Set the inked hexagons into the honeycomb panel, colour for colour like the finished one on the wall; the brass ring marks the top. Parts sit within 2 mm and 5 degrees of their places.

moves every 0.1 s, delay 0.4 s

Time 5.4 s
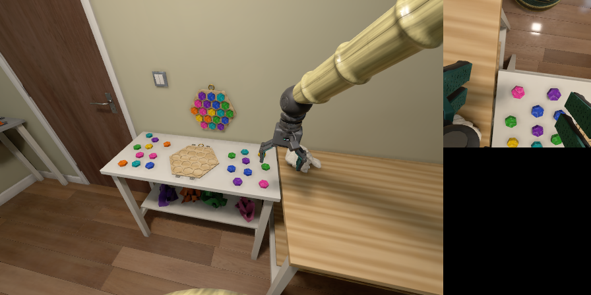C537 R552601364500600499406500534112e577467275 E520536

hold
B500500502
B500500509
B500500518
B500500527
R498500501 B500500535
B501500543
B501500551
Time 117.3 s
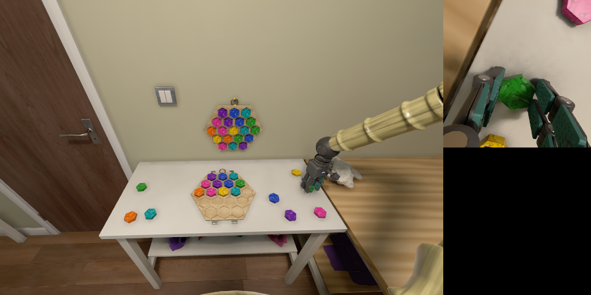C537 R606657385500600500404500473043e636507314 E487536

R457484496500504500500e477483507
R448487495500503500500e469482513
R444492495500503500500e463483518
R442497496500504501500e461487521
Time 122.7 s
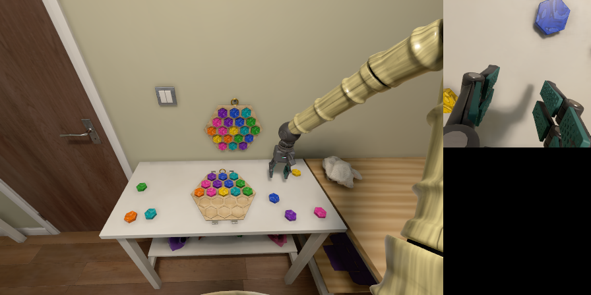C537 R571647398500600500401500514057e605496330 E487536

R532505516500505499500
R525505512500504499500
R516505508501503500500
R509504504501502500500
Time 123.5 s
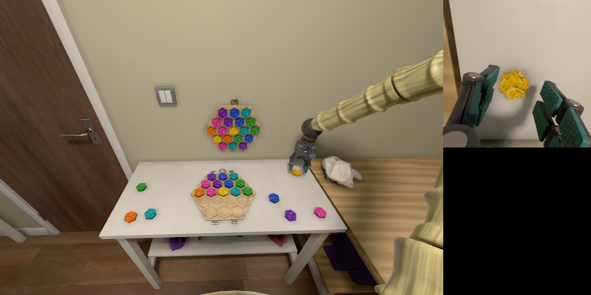C537 R599650412500600500403500526057e622508329 E487536

hold
hold
R499505500
R499510500
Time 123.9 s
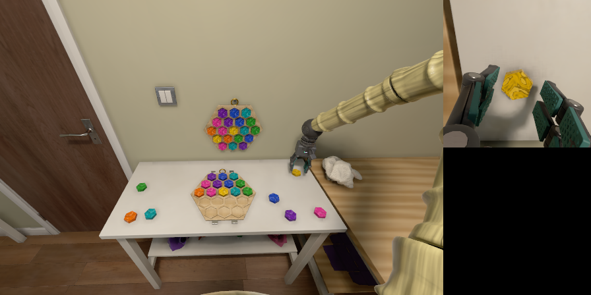C537 R600651412500600500404500527057e622508330 E487536

R499512501
R499512501
R499510500
R499506500
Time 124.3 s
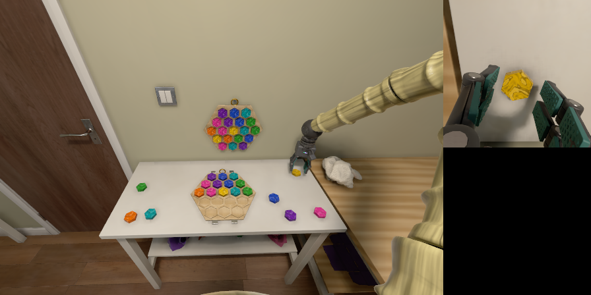C536 R600652412500600500404500527057e621508330 E487536

R499503499
R499502499
hold
hold
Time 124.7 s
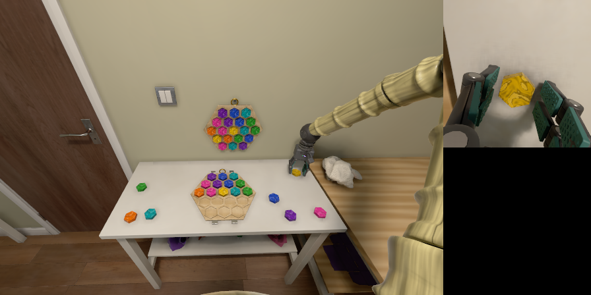C537 R600657412500600500404501527057e620511333 E487536

R500499500500499500480
hold
hold
hold
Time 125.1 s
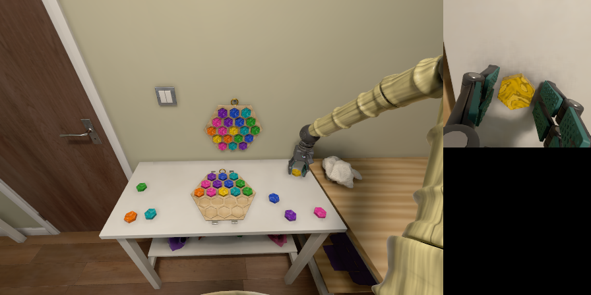C537 R600658412500600500404500527057e620512334 E487536

R499500499
R499500499500500500492
hold
hold
R499495500e505500496
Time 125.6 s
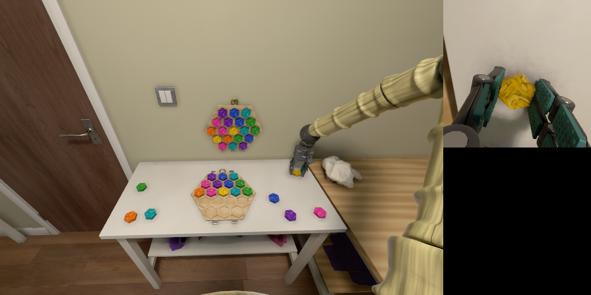C537 R600658412500600500403500526043e620512334 E487536

R499489500e505497493
R498484499e502492492
R494480497500499500500
R484480494500497500500
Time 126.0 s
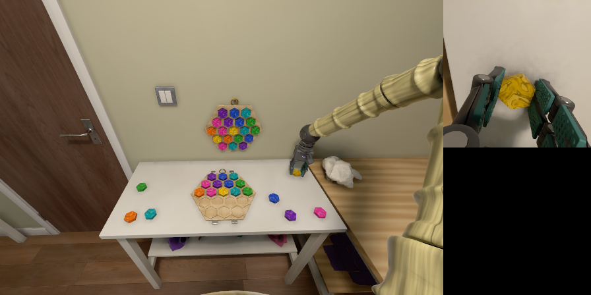C537 R600658412500600500403500526043e620512334 E487536

R474481490500497500500
R463484485500497500500
R454487482500497500500e479481498
R450492481500497500500
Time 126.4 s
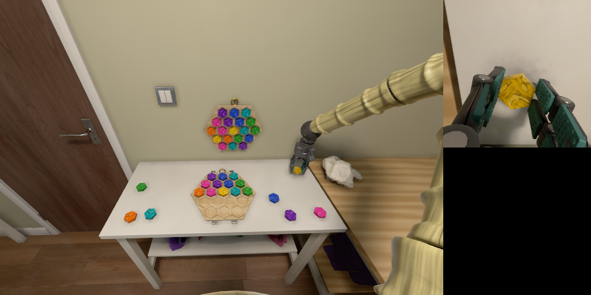C537 R599652412500600500403500525043e621509330 E487536

R451497481500497501500
R451500480499497501500e472488506
R451500480499497500500e471489507
R451499480500497500500
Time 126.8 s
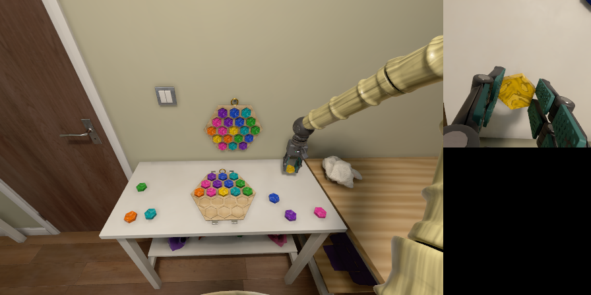C537 R584645406500600501402500521043e614500329 E487536

R450499481500497501500
R451500480500497501500e467491506
R451500480500497501500e467492505
R450499481500497500500e465492505
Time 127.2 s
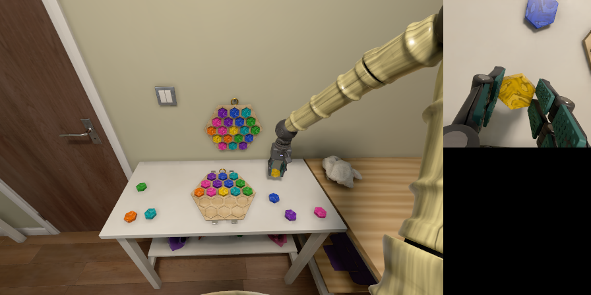C537 R563645397501600500401501516043e600494331 E487536

R450499481499497500500e464493504
R450499480499496501500e463494503
R451500480500497501500e463495502
R452499481500497501500e463495501
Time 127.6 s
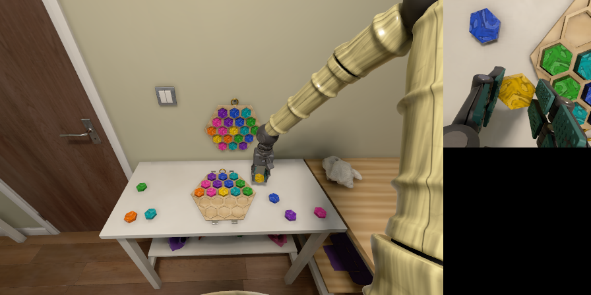C537 R542645389500600501401500512043e584489334 E487536

R452500481500497500500e463497501
R451500480500497500500
R451501480500497501500
R453502481500497501500
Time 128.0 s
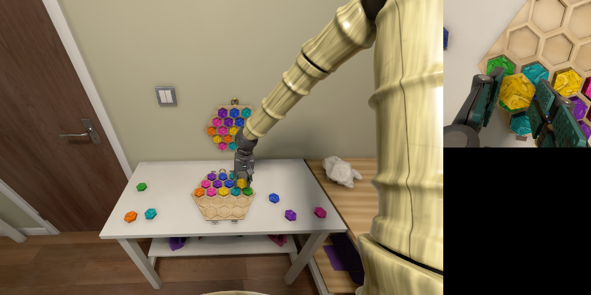C537 R520645380500600500400500507043e567486335 E487536

R456504483500497501500
R463506486500497501500e472505502
R471506489499497500500e480506503
R482505493500497500500e486505502
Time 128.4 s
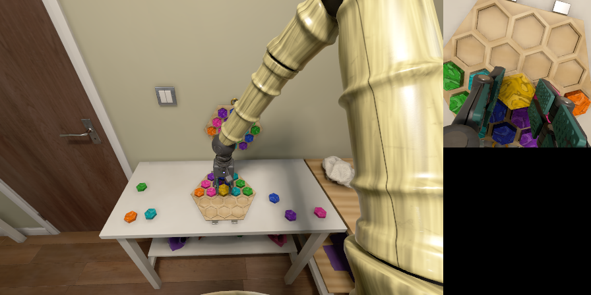C537 R500645372501600500400501503043e549484335 E487536

R489505495500498501500e491504502
Re497502502
R499501500
hold
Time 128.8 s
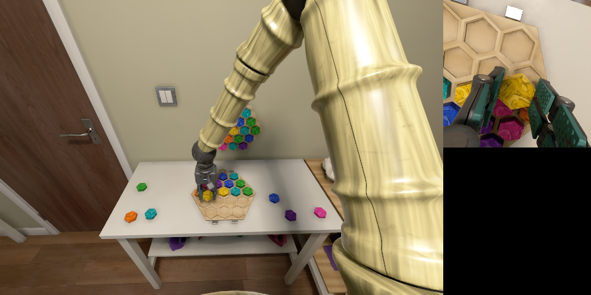C537 R484647365501600500400501498043e536486335 E487536

hold
hold
hold
hold
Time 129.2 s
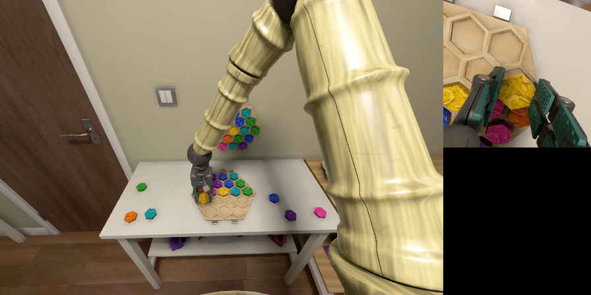C537 R481649364500600500400500496043e533487335 E487536

R501500500
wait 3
R500504500
R501509501
R501512501
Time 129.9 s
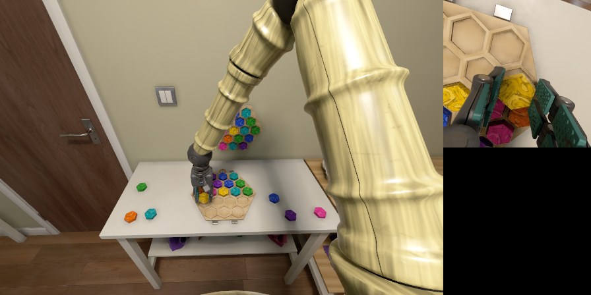C537 R481649364500600500400500496043e533487335 E487536

R500511501
R500509500
R500508500
R500506500
R500504500
